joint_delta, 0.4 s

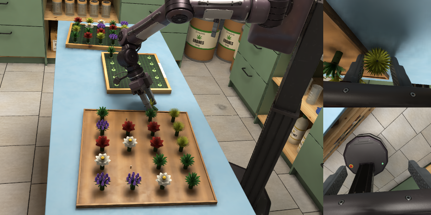R joints 148 26 -146 143 -39 15 -172, 307 -156 205, 0 0 -100, 0 -100 0, 110. L joints 87 30 -140 62 -79 38 122, 388 356 26, -62 4 -78, 11 -98 -14, 45. Torso joints 852. Base. Camera -7 1368 780, 27 -77 -57, -90 -42 14

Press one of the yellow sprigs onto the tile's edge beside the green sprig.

R501500500501500500501500 L539523508543474491501490 B500500500
